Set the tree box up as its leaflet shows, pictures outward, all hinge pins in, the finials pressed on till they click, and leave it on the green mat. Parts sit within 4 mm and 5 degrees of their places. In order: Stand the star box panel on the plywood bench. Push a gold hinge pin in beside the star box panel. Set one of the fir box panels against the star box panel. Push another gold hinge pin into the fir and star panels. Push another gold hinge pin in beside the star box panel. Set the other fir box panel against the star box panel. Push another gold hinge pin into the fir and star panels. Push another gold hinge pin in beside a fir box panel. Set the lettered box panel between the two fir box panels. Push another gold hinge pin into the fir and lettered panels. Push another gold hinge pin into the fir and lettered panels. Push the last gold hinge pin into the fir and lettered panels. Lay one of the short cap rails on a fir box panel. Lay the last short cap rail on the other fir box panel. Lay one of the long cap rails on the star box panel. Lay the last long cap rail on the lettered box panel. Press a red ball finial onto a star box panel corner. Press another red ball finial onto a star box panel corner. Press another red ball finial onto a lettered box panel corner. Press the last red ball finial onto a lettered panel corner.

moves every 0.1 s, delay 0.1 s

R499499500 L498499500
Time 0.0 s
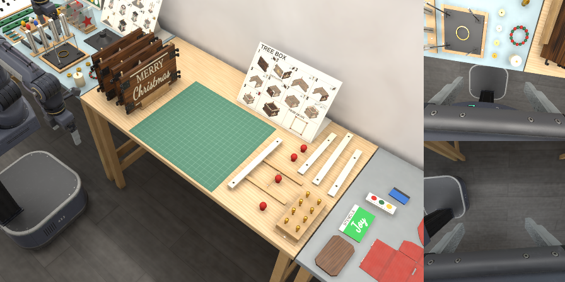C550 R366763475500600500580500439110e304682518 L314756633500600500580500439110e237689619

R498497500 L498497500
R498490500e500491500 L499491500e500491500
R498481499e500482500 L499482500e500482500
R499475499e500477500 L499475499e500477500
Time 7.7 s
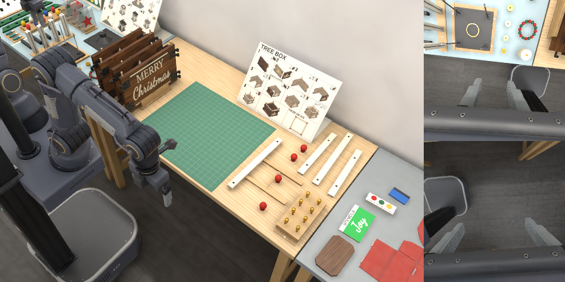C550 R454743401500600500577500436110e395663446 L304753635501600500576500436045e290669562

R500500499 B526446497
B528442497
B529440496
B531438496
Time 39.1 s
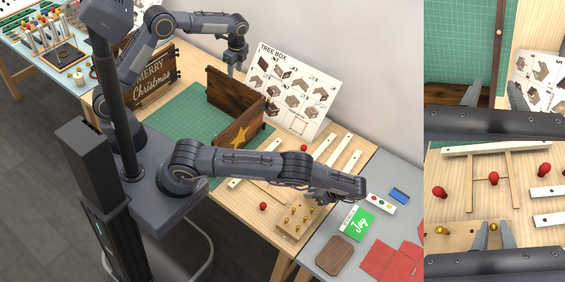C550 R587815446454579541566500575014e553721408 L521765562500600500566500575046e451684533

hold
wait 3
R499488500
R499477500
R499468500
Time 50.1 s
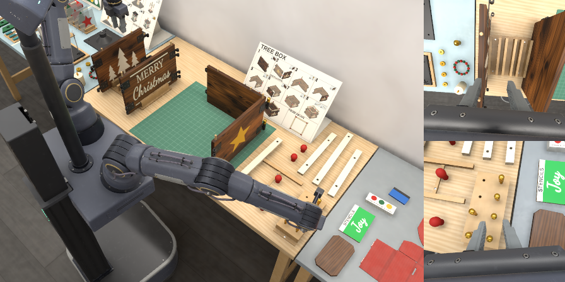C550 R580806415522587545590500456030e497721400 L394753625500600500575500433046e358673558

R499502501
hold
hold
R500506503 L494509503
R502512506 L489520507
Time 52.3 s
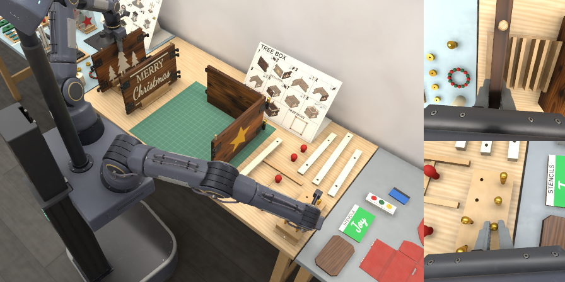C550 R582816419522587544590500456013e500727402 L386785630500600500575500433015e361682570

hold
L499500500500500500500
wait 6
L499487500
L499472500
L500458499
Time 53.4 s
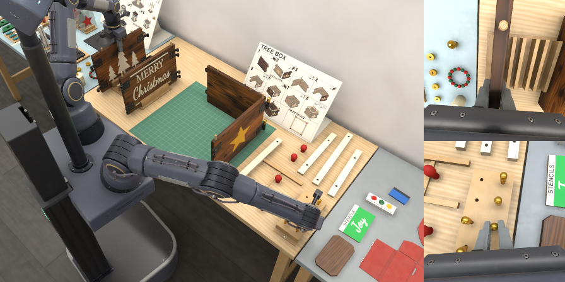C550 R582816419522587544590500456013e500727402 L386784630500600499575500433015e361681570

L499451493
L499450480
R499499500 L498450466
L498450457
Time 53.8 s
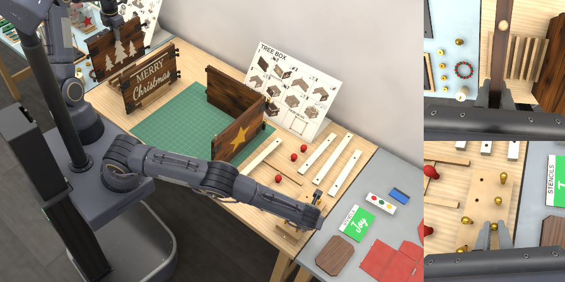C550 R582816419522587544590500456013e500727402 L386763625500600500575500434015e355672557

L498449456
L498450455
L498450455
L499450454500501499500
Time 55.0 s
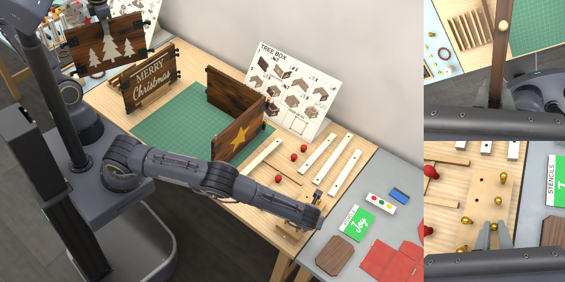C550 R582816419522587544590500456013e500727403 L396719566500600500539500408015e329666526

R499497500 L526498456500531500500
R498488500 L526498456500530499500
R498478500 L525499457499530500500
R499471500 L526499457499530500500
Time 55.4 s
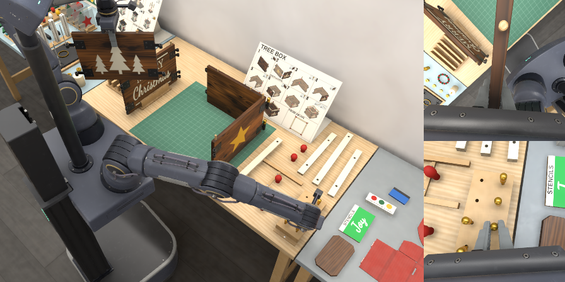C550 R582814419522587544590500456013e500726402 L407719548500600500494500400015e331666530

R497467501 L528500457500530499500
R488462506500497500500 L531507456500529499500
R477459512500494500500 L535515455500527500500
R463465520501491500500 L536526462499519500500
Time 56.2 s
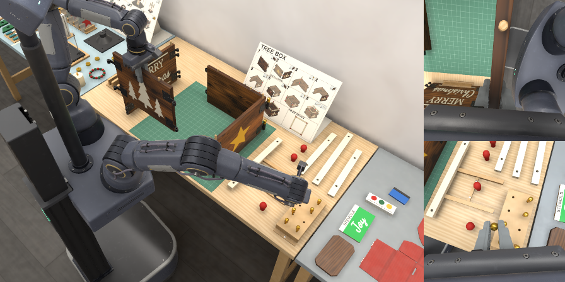C550 R562788430516587547595499470013e486697402 L436735514500600500433500425015e363664541

R447475529500487501500 L535550484
R447476528500487500500 L535549484
R445475528501487500500 L536549485
R447476528501488501500 L533545486
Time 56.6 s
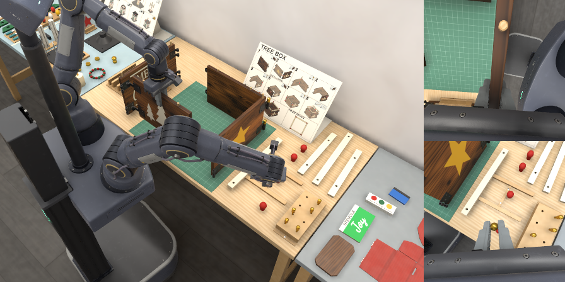C550 R540778443506587549599499489013e472682406 L451757506500600500433500426015e387669541

R446475529500488501500 L529543488
R447475528500487500500 L520537492
R448476528500487500500 L511529496
R453481526500489501500 L504523500
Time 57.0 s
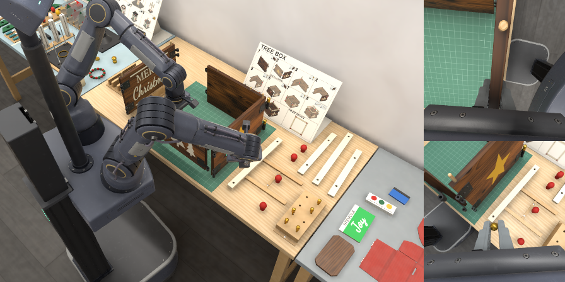C550 R515767456496587549600499509013e453669412 L464778500500600500433500426015e408680536

R461487525501492501500 L500519501
R472495524501495501500 L499511501
R480502524500497500500
R486506521500498500500
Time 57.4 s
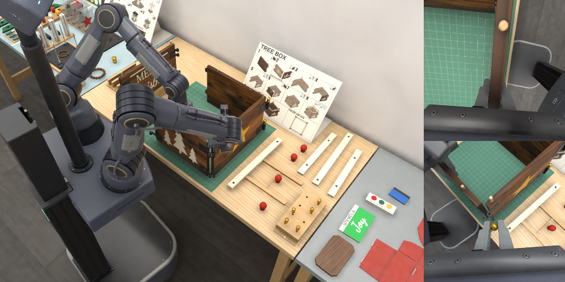C550 R502763466491587549598500518013e447666414 L465785500500600500434500425015e411682536

R490507517
R495504510
hold
hold
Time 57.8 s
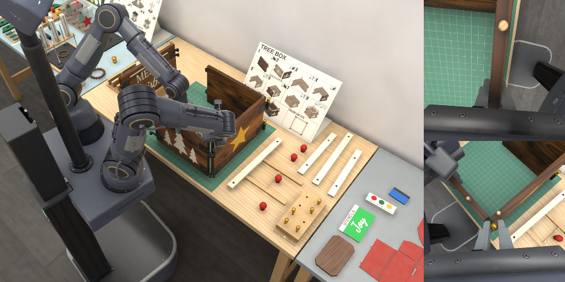C550 R498765473490587549598500520013e449667414 L465785500500600500434500425015e411682536

hold
hold
hold
R498500500
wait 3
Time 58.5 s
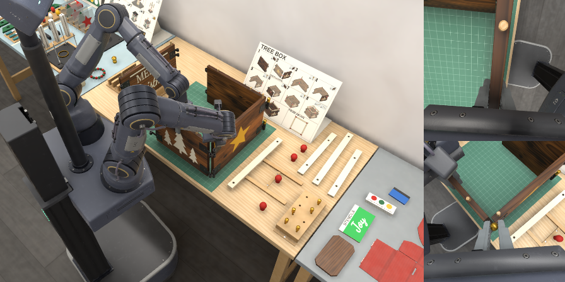C550 R498766473490587549598500520013e450667414 L465785500500600500434500425015e411682536

L499499498
L499500497
L501499500
L504498504
L505497506
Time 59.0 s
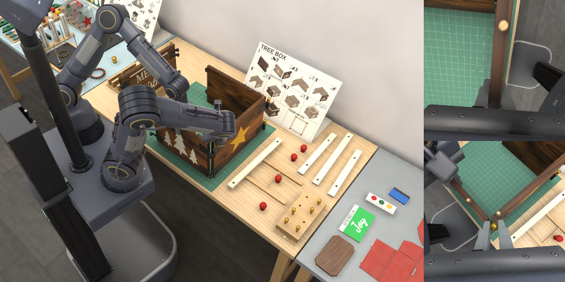C550 R498766473490587549598500520013e450667414 L466786500500600500434500425015e412682535

L504498506
L504497506
L503497505
hold
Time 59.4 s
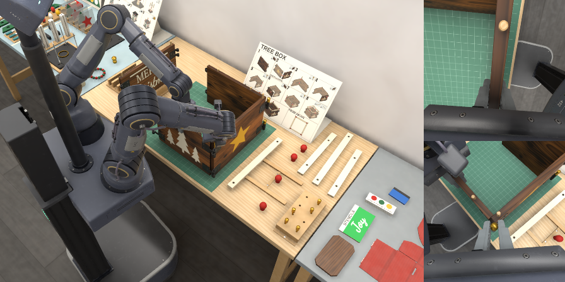C550 R498766473490587549598500520013e450667414 L468786502500600500434500425015e413683536

L499498500
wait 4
L498497500
hold
hold
hold
R499503497
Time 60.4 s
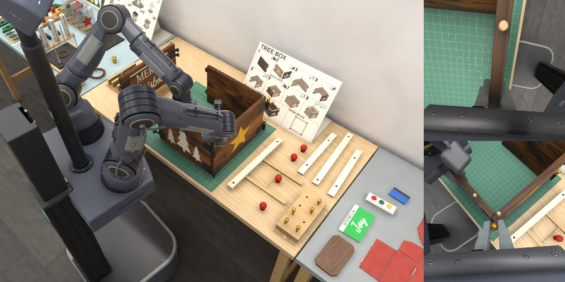C550 R498766473490587549598500520013e449667414 L469786503500600500434500425015e413683537

R498507496500499499500 L499498500
R498509497
R498507499
hold
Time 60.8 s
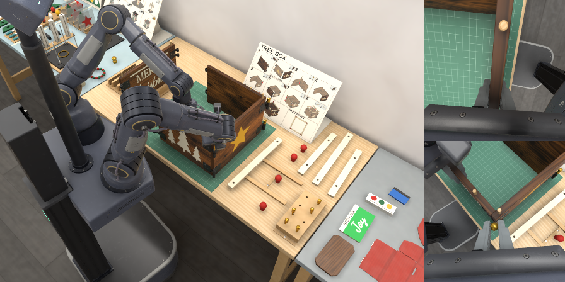C550 R498769472490587549598499521013e451667414 L469786503500600500434500425015e413683537

R498501499500500500500
R498500499
hold
hold
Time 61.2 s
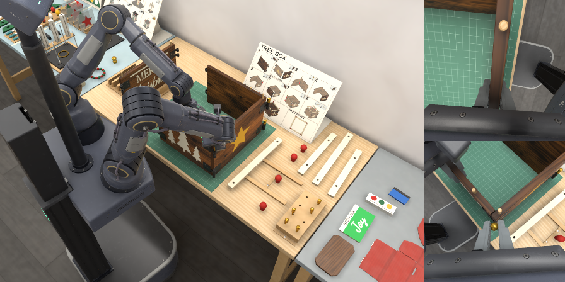C550 R498769472490586549598499521013e452668414 L469786503500600500434500425015e413683537

R498503500
R498507500
R498510499
R498511499
R498512499
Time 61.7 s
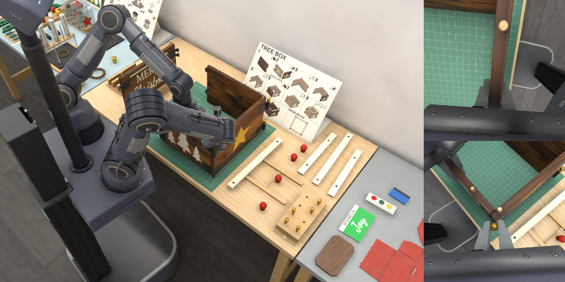C550 R498772472490586549598499521013e454669413 L469786503500600500434500425015e413683537

R498513499
R498511499
R498507499
R498503499
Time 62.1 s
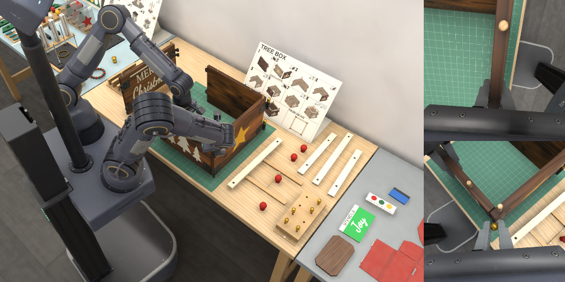C550 R498778472490586550598499521013e458671412 L469786503500600500434500425015e413683537

hold
hold
R498500499500500500517 L498499500500500500531
hold
L498499500
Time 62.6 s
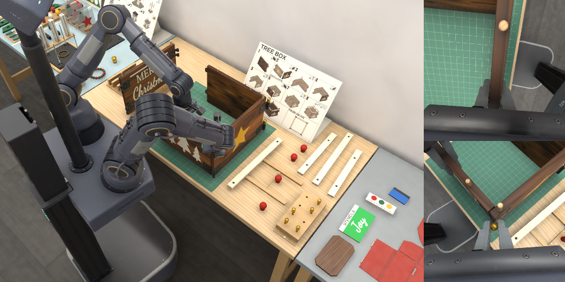C550 R498779472490586550598499521013e459671412 L469786503500600500434500425015e413683537

R498499499499500500500 L498499500500500500500
hold
hold
R500498499 L499497501
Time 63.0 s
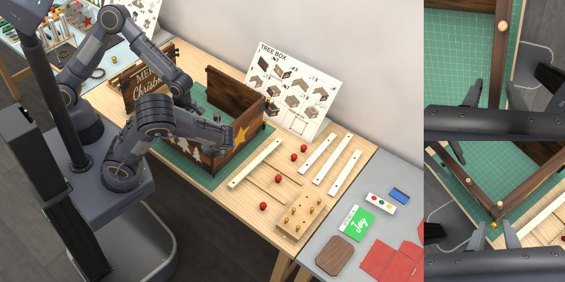C550 R498779471490586549598500521030e459671412 L469786503500600500434500425046e413683537

R503493490 L499486500
R508488479500501500500 L499472500
R517490470501503500500 L498459501500499500500
R526497465501506500500 L496455505500497500500
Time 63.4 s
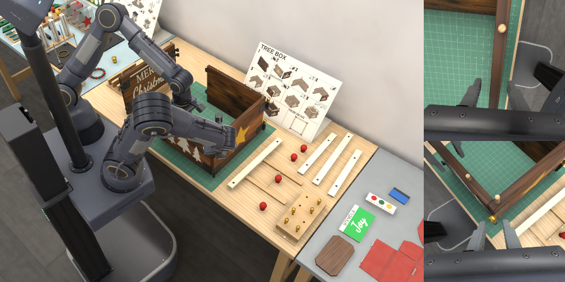C550 R500776467490587549598500520030e456670412 L469780503500600500434500425046e410681537

R536507461502509500500 L490461520500489500500
R540514461503511499500 L482473538500481500500
R542517460502513499500e523520481 L476482551500474500500
R543517460502513499500 L474488556500471500500
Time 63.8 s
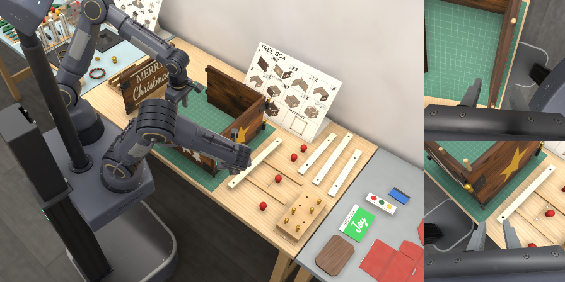C550 R514779451496585553600499509030e461674408 L465764511500600500446500416046e399675540

R543517459502513500500 L473491558500470500500
R543517460503513500500 L473492557500470500500
R544517458503513499500 L473492559500469500500
R542516460502513499500 L474492556500471501500
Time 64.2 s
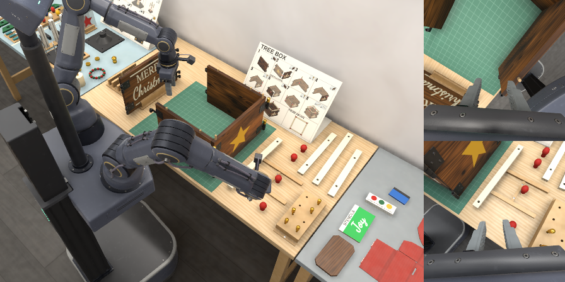C550 R533786433506583555599499489030e471684400 L455760535501600500487500401046e383670546

R543517459502513499500 L473491558500470501500
R544517459502513499500 L473491558500470500500
R543517460502513499500 L474491557500471500500
R541517462502512499500 L474492556501471500500
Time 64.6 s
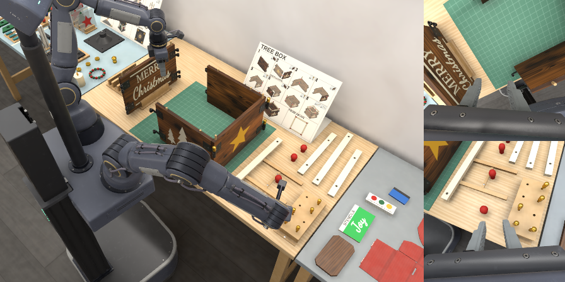C550 R552794415517581556596499471030e480698393 L444756560500600499531499405046e372668548

R538522473502510499500 L476492553501472500500
R533526486502509499500 L478493549500475500500
R522523500 L482495538500481500500
R511517506 L487497525500487500500
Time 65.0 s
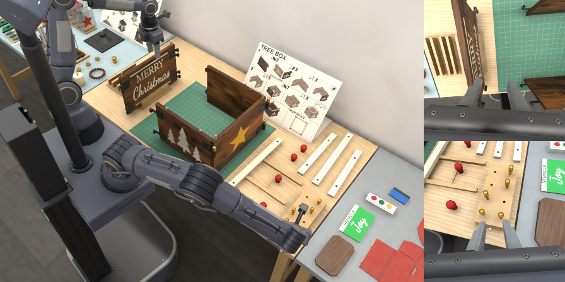C550 R569805403527579555590500456030e490718390 L434753585500600499569499427046e368669551

R503508506 L493497512
R500502503 L497499503501498500500
hold
hold
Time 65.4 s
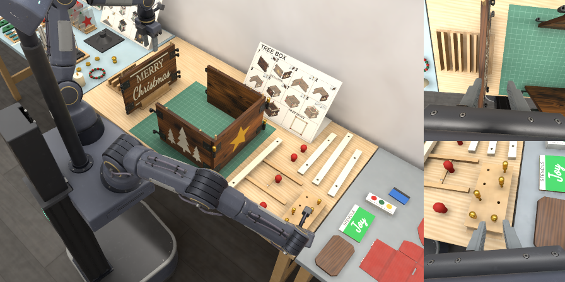C550 R571809405527579555590500456030e491720390 L432753590500600500575500434046e367669551

L499499500
hold
hold
R498498501
hold
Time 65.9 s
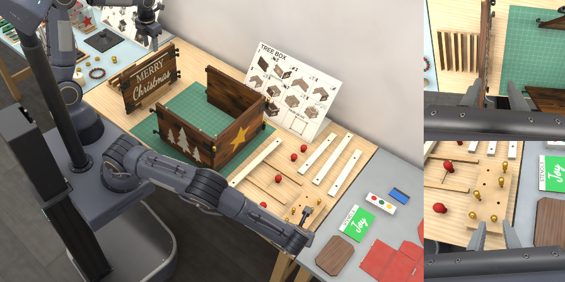C550 R571809405527579555590500456030e491720390 L432752590500600500575500434046e367669551

hold
hold
R501504504500501500500
R503510508
R504512510
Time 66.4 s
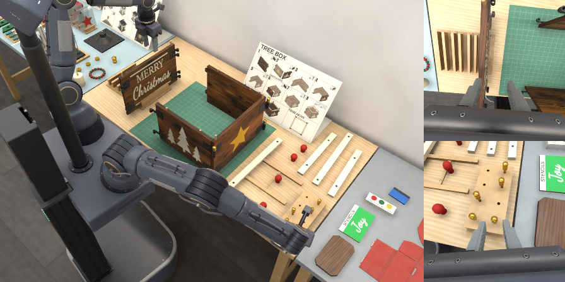C550 R572810406528579555589500455030e491720391 L432752589500600500575500434046e367669551

R503511508
R502509507
R501506505
R500503503
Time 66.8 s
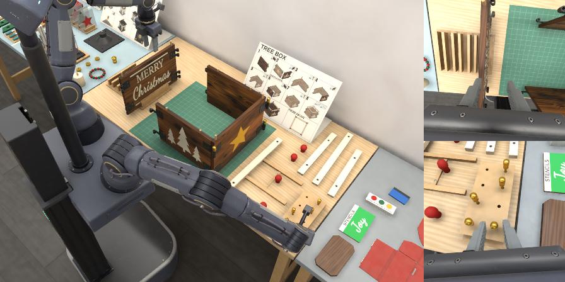C550 R573815410528579555589500455030e493724392 L432752589500600500575500434046e367669551

hold
hold
R499498500500500500470
hold
hold
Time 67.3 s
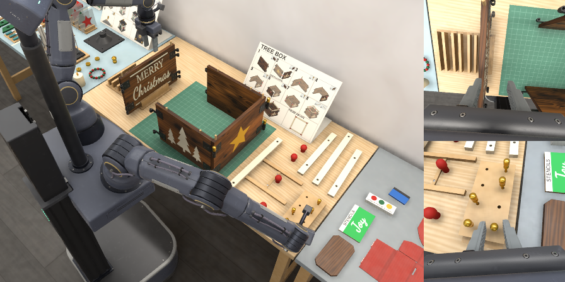C550 R574816410528579555589500455030e494725392 L432752589500600500575500434046e367669551

R498499500
hold
hold
hold
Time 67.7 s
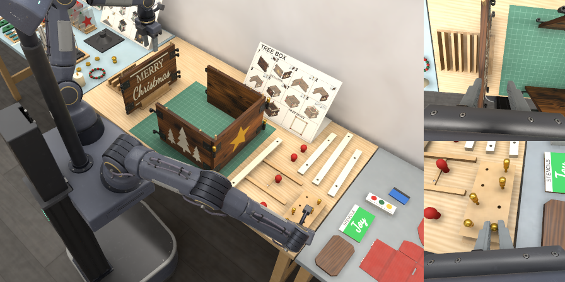C550 R573816410528579555589500455013e494725392 L432752590500600500575500434046e367669551

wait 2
R499488500
R499477500
R499467501
R496465502500499500500
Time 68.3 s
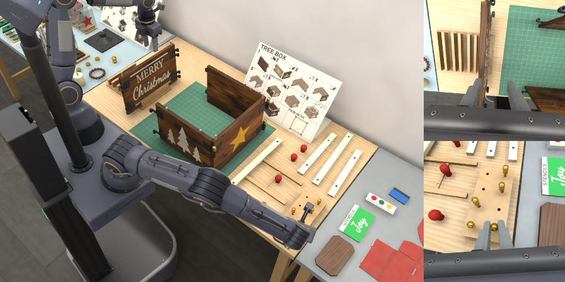C550 R574810410528579555589500455013e493722392 L432752589500600500575500434046e367669551

R486462509500496500500
R473463519500493500500
R460470529500490500500
R450477535500487500500
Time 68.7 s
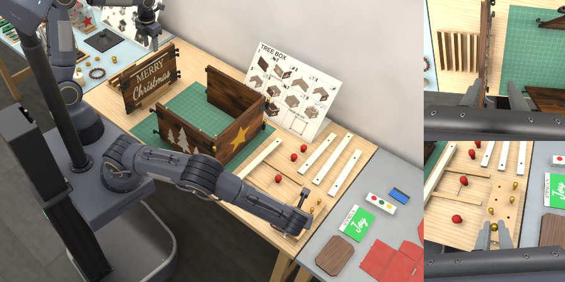C550 R564794417523579557593500463013e486704394 L432752590500600500575500434046e367669551

R446482538501486500500
R446485538501485500500
R446490539500485500500
R444495539500485501500
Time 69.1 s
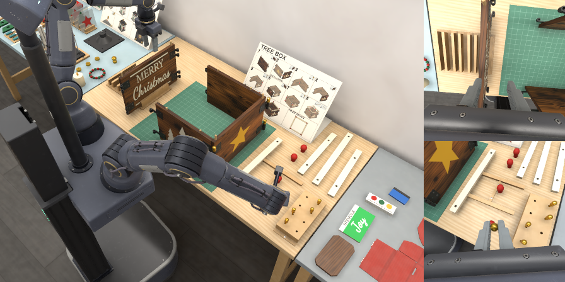C550 R544788432513579560598499480013e478693396 L432752589500600500575500434046e367669551

R445503538500486501500
R446509538500486500500
R447513537500486500500
R447515537500486500500
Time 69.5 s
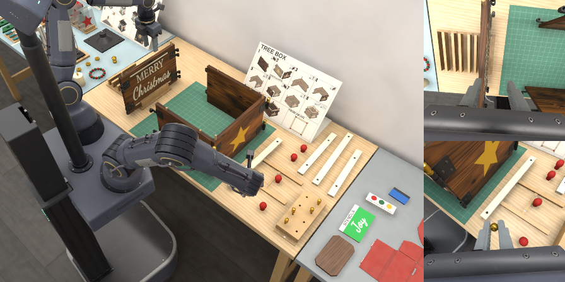C550 R522790448500579561600500501013e472685400 L432752590500600500575500434046e368669551

R453515535500487500500
R458514532500489500500
R469510528501493500500
R478507525501497500500
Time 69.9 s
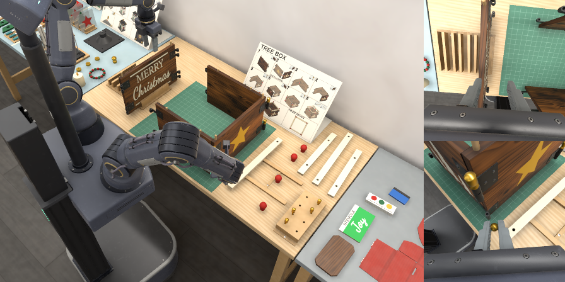C550 R503797463489579560598500518013e474685402 L432752590500600500575500434046e368669551

R486504522500499500500
R490502520
R494501511
R497500504
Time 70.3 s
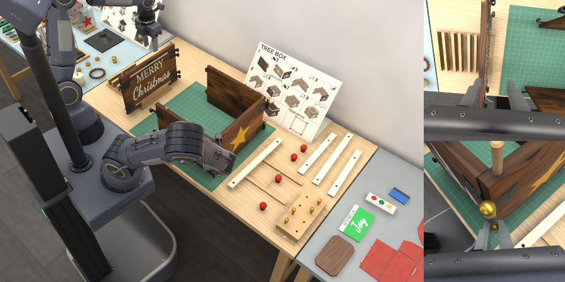C550 R498799473488579560598500520013e477687404 L432752590500600500575500434046e367669551

hold
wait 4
R500500499
hold
hold
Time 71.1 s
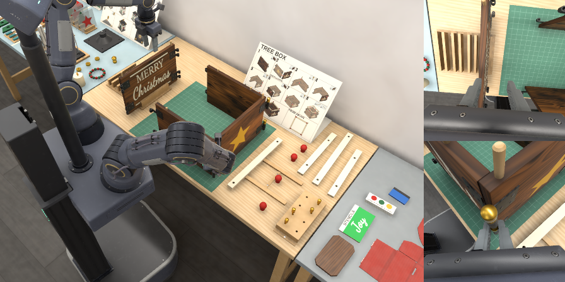C550 R498799473488579560598500520013e478687404 L432752590500600500575500434046e367669551

hold
R498503500500499500500
R498507501
R499507501500499499500
R499506500
